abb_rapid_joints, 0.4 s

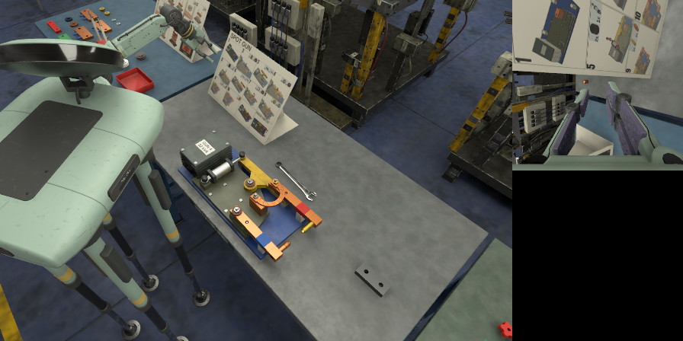R joints -52 105 76 86 -112 -71 -95, 849 -35 168, 36 -43 -83, -74 41 -54, 30. Torso joints 614. Base. Camera -358 -591 1005, 59 17 -79, 28 -96 0
MoveAbsJ [-52.5,104.7,75.9,86.2,-111.7,-71.1,-94.6], vmax, fine, tool0;
g_MoveTo 29.5;
Set_torso [613.7];
Set_base [0.0,0.0,0.0];

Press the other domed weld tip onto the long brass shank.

MoveAbsJ [-41.3,101.2,79.9,67.6,-113.8,-68.5,-111.2], vmax, fine, tool0;
Set_torso [614.6];
Set_base [-0.2,0.0,0.0];
